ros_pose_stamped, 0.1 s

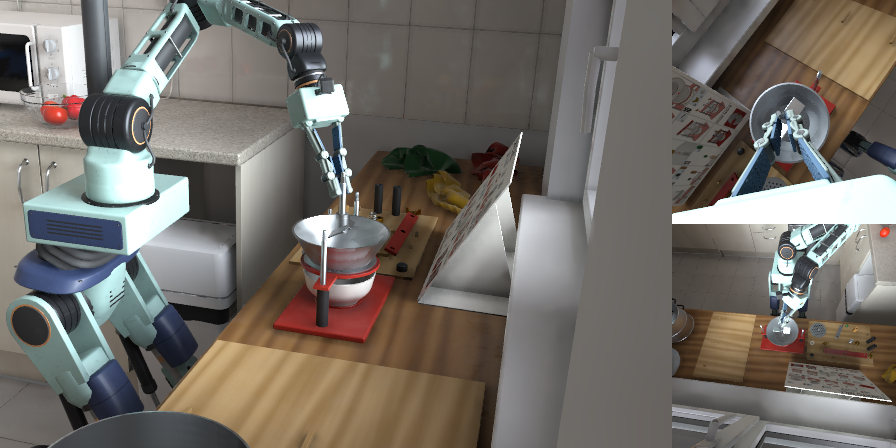R 467 17 240, 38 -32 -87, -65 -76 -1, 11. Base. Camera 786 -1311 663, -22 91 -34, 97 25 3
pose: {position: {x: 0.4669, y: 0.0172, z: 0.2398}, orientation: {x: 0.906, y: -0.336, z: 0.243, w: 0.084}}
gripper: {position: 0.0110}
base: {forward: 0.0000, left: 0.0000, turn_left: 0.000}

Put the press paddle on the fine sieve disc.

pose: {position: {x: 0.4669, y: 0.0173, z: 0.2309}, orientation: {x: 0.907, y: -0.336, z: 0.239, w: 0.086}}
gripper: {position: 0.0071}
base: {forward: -0.0001, left: 0.0000, turn_left: 0.000}
